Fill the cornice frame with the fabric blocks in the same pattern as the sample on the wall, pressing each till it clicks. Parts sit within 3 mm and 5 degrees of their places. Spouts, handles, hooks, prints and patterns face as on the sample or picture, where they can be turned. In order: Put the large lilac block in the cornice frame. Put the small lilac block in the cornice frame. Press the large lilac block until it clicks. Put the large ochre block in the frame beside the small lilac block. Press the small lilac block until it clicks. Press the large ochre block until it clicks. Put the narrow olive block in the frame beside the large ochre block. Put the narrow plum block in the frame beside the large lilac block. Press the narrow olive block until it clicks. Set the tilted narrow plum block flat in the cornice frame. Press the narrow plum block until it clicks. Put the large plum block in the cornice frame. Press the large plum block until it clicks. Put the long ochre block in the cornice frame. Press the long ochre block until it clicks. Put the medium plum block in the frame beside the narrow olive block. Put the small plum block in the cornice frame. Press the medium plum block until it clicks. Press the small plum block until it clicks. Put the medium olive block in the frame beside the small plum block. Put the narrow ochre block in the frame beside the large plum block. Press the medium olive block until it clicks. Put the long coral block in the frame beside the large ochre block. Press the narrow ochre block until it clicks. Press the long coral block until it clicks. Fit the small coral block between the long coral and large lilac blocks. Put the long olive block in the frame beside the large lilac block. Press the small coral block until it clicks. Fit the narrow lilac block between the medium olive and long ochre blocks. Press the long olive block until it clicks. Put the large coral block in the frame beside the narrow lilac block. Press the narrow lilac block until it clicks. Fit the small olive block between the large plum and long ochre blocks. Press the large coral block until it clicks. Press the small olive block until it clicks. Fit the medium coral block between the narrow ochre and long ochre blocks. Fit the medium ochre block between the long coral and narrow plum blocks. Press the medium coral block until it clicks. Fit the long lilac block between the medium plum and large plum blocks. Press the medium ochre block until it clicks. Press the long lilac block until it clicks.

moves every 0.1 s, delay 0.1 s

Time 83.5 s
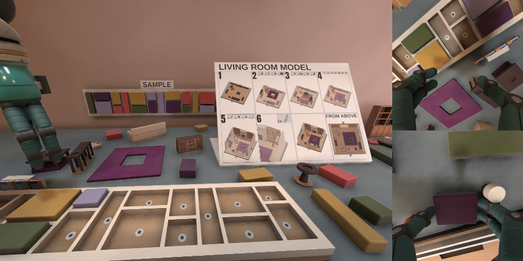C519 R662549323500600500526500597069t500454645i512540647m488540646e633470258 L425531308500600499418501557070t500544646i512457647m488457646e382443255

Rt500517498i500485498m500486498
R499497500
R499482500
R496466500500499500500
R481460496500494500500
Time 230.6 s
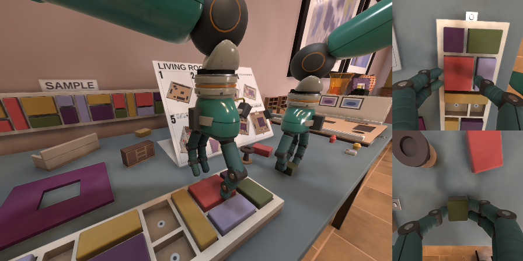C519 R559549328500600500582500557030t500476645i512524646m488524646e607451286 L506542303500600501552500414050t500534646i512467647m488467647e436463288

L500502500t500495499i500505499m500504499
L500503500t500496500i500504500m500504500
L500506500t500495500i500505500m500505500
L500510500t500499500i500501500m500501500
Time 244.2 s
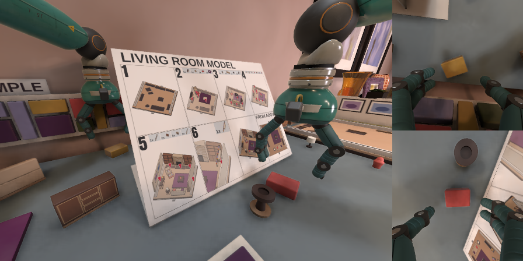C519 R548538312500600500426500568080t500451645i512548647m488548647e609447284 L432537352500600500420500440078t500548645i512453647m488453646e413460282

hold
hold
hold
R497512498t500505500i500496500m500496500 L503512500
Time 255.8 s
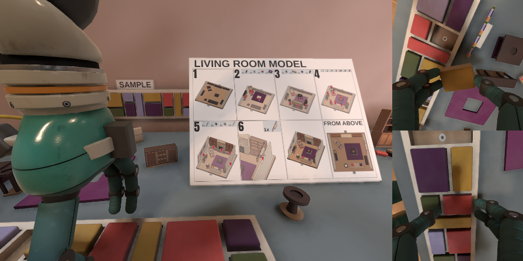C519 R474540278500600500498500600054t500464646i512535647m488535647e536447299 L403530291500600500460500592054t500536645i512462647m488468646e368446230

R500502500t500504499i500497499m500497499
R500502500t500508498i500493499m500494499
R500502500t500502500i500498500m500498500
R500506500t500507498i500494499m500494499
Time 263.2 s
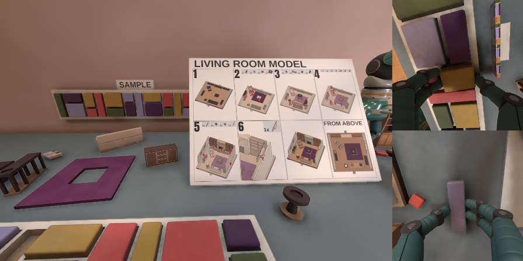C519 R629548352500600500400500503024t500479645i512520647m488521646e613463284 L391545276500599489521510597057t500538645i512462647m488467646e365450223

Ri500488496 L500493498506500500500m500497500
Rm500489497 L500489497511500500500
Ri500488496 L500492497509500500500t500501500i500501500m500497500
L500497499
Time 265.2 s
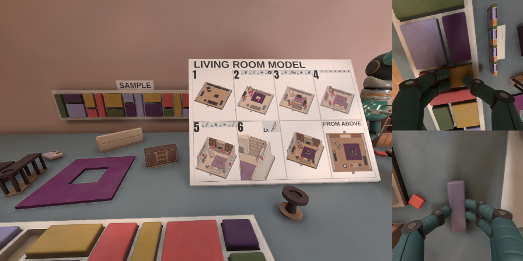C519 R629548352500600501400500503021t500481645i512519646m488520646e613463284 L390544276499600500521500598016t500515642i512481644m488483643e364449217

Lt500500501i500503501m500502501
Lt500506503i500499503m500497503
Lt500508504i500497504m500495504
R499501501e505507496 Lt500509504i500496504m500494504
Re508511494 Lt500510504i500495504m500493504
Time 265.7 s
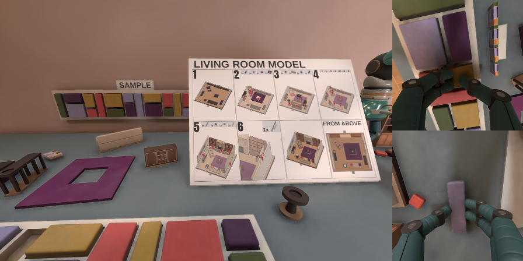C519 R629548352500600501400500503021t500481645i512519646m488520646e613463284 L390544276499600500521500598008t500511641i512485643m488487643e364449217

Re507511494 Li500495503m500493503
Re506511495 Lt500509503
R499501501e505512495 Li500495503m500493503
Re504512496 Li500495503m500493503
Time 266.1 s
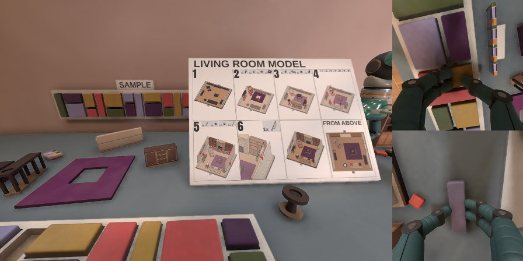C519 R629547352500600501400500503021t500481645i512519646m488520646e615467282 L390544276499600500521500598012t500514642i512483643m488485643e364449217

Re504512496 Lt500508503
Re503513496 L500511500
Re503514496 Lt500508503
R499502501e502514497
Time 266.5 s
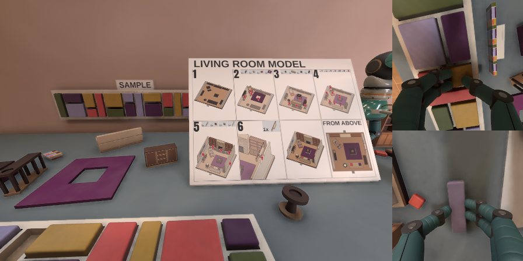C519 R629547352500600501400500502021t500481645i512519646m488520646e617473280 L390544276499600501521500598013t500515642i512483644m488485643e364449217

R498502501e501514498
Re500514498
Re499514498
Re499515498
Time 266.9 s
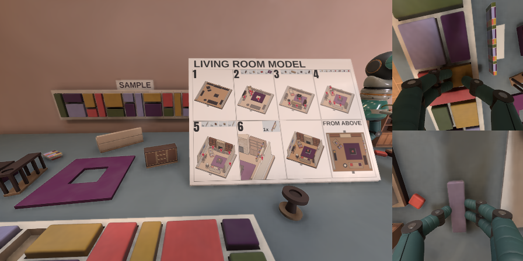C519 R629547352500600501400500503021t500481645i512519646m488520646e618478279 L390544276499600501521500598014t500515642i512483644m488485643e364449217

Re498515499
R498502501e497515499
Re496515500
Re495516500
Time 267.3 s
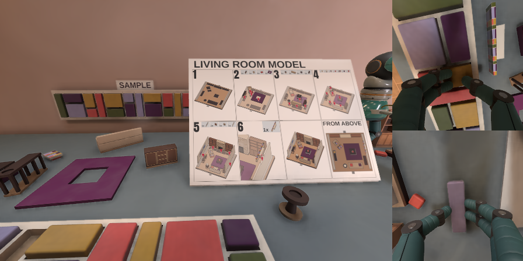C519 R629547352500600501400500502021t500481645i512519646m488520646e617484278 L390544276499600501521499598014t500515642i512483644m488485643e364449217

Re495516501
Re494515501
Re492515502
Re491515503
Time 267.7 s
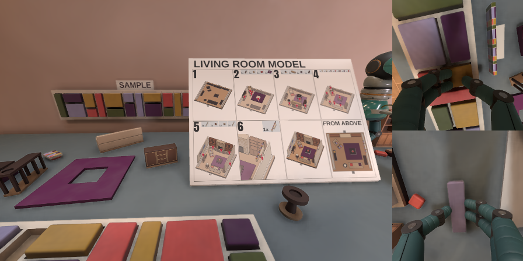C519 R629547352500600501400500502021t500481645i512519646m488520646e615491278 L390544276499600501521499598014t500515642i512483644m488485643e364449217

Re491514503
Re490513504
R497502501e489513504
Re490510504
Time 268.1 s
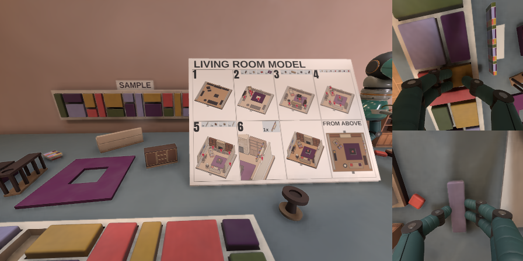C519 R630547352500600501400500503021t500481645i512519646m488520646e611497279 L390544276499600501521499598014t500515642i512483644m488485643e364449217

Rt500513496m500490497
hold
hold
R499484500 L500490500i500495503m500493503
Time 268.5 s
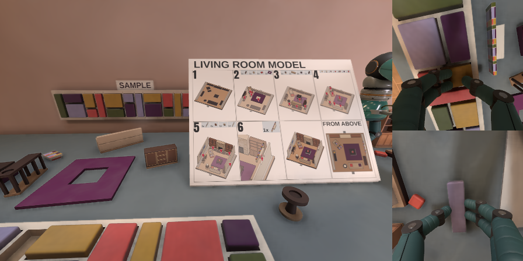C519 R629547352500600501400500503021t500481645i512519646m488519646e609499280 L390544276499600501521499598014t500515642i512483644m488485643e364449217

R502466496 L500470500500500500500t500508503
R514458482 L500461501t500505501i500496501m500495501
R528466465500500501500 L501469498
R537480455e541490459 L501484499
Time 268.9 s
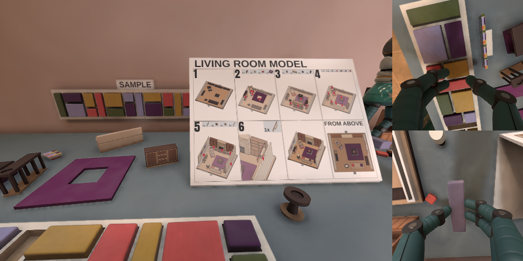C519 R634534346501600501400501502021t500481645i512519646m488519646e614496277 L391533276499600501521499598029t500523645i512478646m488478646e364447212

R539491450e546482448
R537499446e543479442 L500501500
R531500445
R513502446499500501500
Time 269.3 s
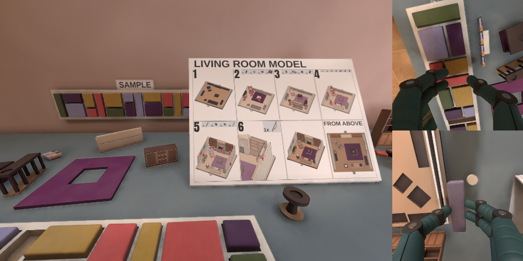C519 R649529324501600501400501502021t500481645i512519646m488519646e631490256 L391530276499600501521499598031t500524645i512477646m488476646e364446210

R495501449
R474501455e512501452
R456501463e511488458
R444500473e510473469
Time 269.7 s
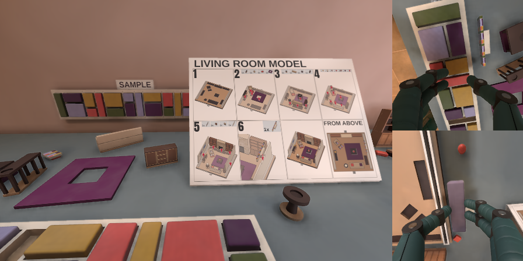C519 R643529304501600501400500501021t500481645i512519646m488519646e639490233 L391530276499600501521499598031t500524645i512477646m488476646e364446210

R438501480e506475485
R435501486e502487499
R435502489500500502500e499493510
R435501491
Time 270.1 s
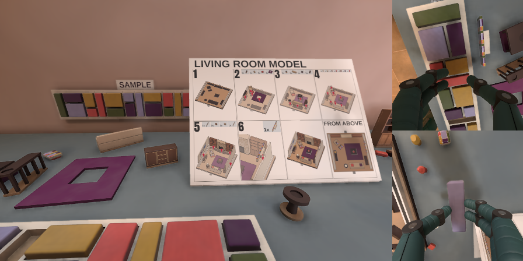C519 R617529296501600500400501501021t500481645i512519646m488519646e642481225 L391530276499600501521499598031t500524645i512477646m488476646e364446210

R434501492e497492525
R437500493e495493531
R443500494
R448500494500500501500
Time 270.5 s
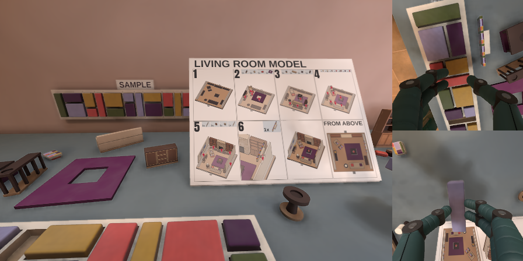C519 R590529292501600500400501501021t500481645i512519646m488519646e641477235 L391530276499600501521499598031t500524645i512477646m488476646e364446210

R451500494e489498537
R453500495
R451500495
R444500493
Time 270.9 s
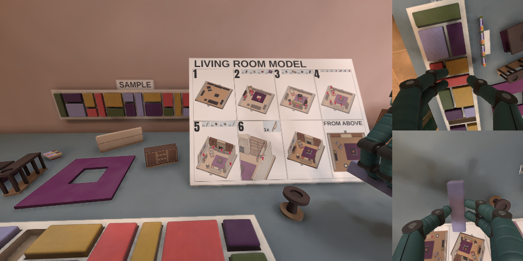C519 R569529289501600500400501501021t500481645i512519646m488519646e636477251 L391530276499600501521499598031t500524645i512477646m488476646e364446210

R437500492500499501500e456529559
R434499491e450508561
R434499491e445492558
R435499490499500501500e440489552
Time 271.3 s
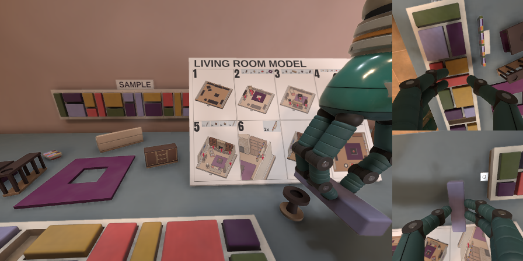C519 R542529285500600501400500500021t500481645i512519646m488519646e618488276 L391530276499600501521500598031t500524645i512477646m488476646e364446210

R436500490e435491545
R436501490e432490538
R436499491e430490529
R436499491e430496519
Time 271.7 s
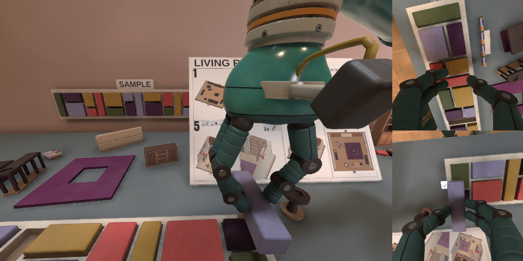C519 R514529282500600500400500501021t500481645i512519646m488519646e590483297 L391529276499600501521500598031t500524645i512477646m488476646e364446210

R436500490500499501500
R436500490
R436500490
R436500490
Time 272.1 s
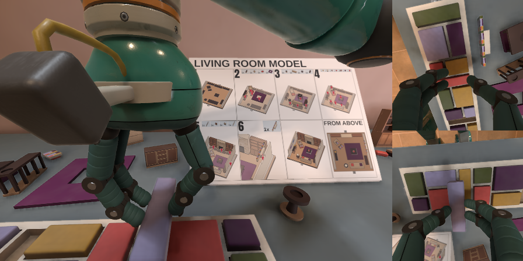C519 R487529278500600500400500500021t500481645i512519646m488519646e559483303 L391530276499600501521500598031t500524645i512477646m488476646e364446210

R436500491
R436500491
R440501491501500501500
R448504492
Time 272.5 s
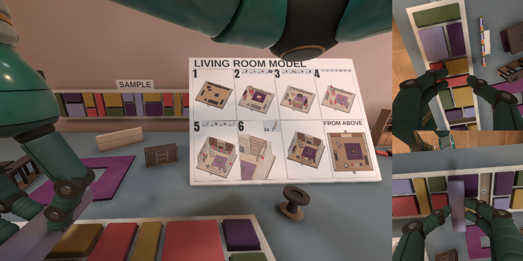C519 R462529274500600499400500500021t500481645i512519646m488519646e532481298 L391530276499600501521500598031t500524645i512477646m488476646e364446210

R459509495
R473514497500499501500
R486515499
R495509500
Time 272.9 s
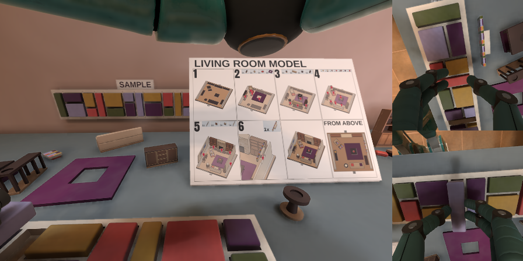C519 R443534272500600500400500499021t500481645i512519646m488519646e516481290 L391530276499600501521499598031t500524645i512477646m488476646e364446210

hold
R500500500
hold
R501501500501501500500
R502505500501501499500
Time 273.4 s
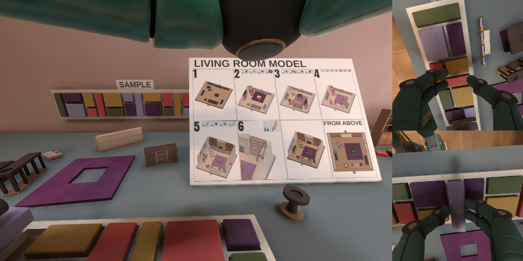C519 R442535272499600500400499499021t500481646i512519646m488519646e515482290 L391530276499600501521499598031t500524645i512477646m488476646e364446210

R503510501501501499500
R502514501
R501514500
R500511500
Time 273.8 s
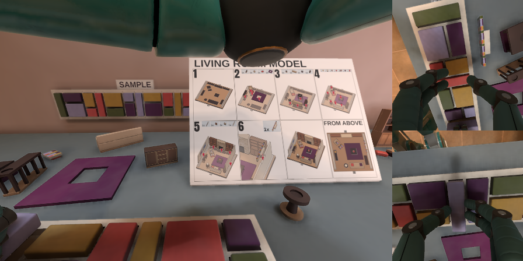C519 R443538272500600501400500501021t500481646i512519646m488519646e515484289 L391530276499600501521499598031t500524645i512477646m488476646e364446210

R500508500
hold
hold
R500501500t500512495i500491497m500493498
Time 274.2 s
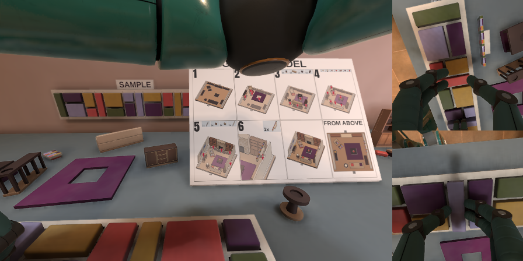C519 R443542272500600501400500501021t500481646i512518646m488519646e515486289 L391530276499600501521499598031t500524645i512477646m488476646e364446210

R500502500t500505498i500496499m500497499
Rt500499500i500501500m500501500
Rt500498500i500502500m500502500
R500501500t500496500i500503500m500503500
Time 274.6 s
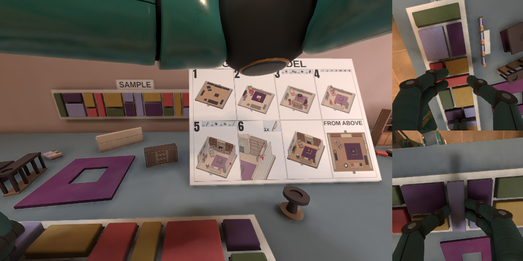C519 R443542272500600501400500501023t500480645i512520646m488520646e515486289 L391530276499600501521499598031t500524645i512477646m488476646e364446210

R500499501t500495500i500504500m500504500
R500496501t500495501i500504500m500503500
R500493502499500500500t500495501m500501500
R500494501
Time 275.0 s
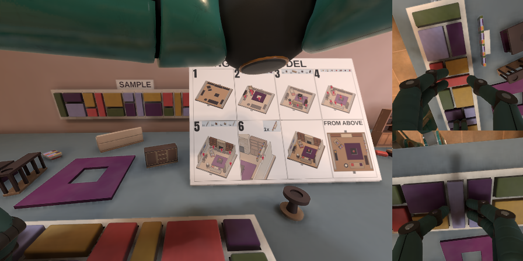C519 R443542272500600501400500501029t500477645i512523646m488524646e515486289 L391530276499600501521500598031t500524645i512477646m488476646e364446210

Rt500499500
hold
R500500500m500501501
Rt500504500i500497501m500497501
Rt500505500i500496500m500496500
R500501500t500505500i500496500m500494500
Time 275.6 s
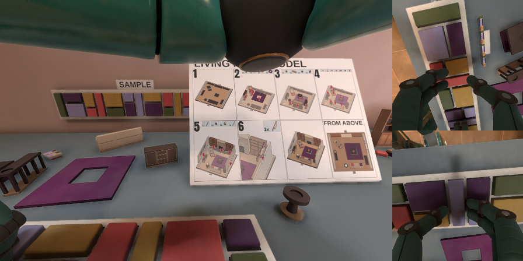C519 R443540272500600500400500501030t500476646i512523647m488523647e515485289 L391530276499600501521499598031t500524645i512477646m488476646e364446210

R500502500t500505500i500495500m500494500
Rt500505500i500495500m500495500
R500501500t500505500i500495500m500494500
R500501500t500505500i500495500m500494500
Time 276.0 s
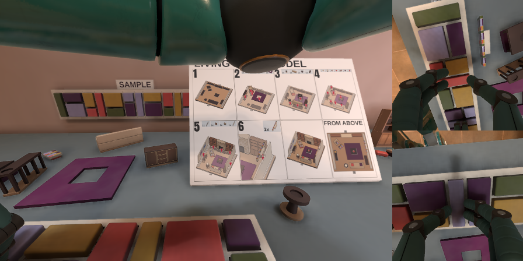C519 R443541272500600500400500501018t500482646i512518647m488517647e516485289 L391530276499600501521499598031t500524645i512477646m488476646e364446210

Rt500505500i500495500m500494500
R500502500t500505500i500495500m500494500
R500506500t500505500i500495500m500494500
R500510500t500505500i500495500m500494500
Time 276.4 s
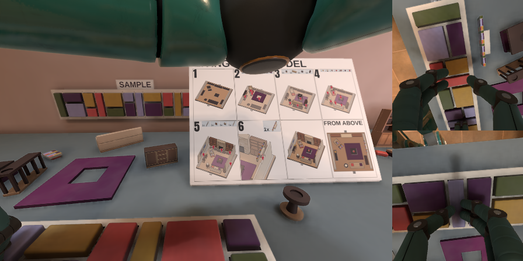C519 R443542272500600500400500501006t500488646i512512647m488510647e516485289 L391530276499600501521499598031t500524645i512477646m488476646e364446210

R501512500t500501500i500495500m500495500
R501515500i500495500
hold
Rt500503499i500501500m500501500
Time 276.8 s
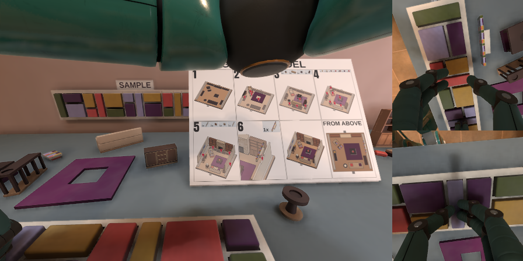C519 R443542273499600500400499501002t500487646i512507646m488505646e515486289 L391530276499600501521499598031t500524645i512477646m488476646e364446211

Rt500508497i500498499m500497499
hold
R501510500i500499500m500498500 L498498499t500505500i500495500m500495500
R501491500t500495501i500511503m500511503e502492503 L490494491t500513500i500487500m500487500
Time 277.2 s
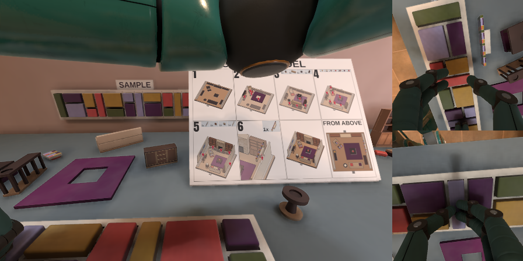C519 R443543273500600500400500501000t500488645i512505644m488503645e515486289 L391530276499600501521500598031t500525645i512476646m488476646e364446211

R505470501t500473503i500527505m500529505e505481508 L482488482500500499500t500521500i500479500m500479500
R520458502t500462502i500542502m500544502 L479484476t500525500i500475500m500475500
R537463503t500466500i500534500 L481485475
R548473505t500478497i500525497m500527497 L484488479499500500500
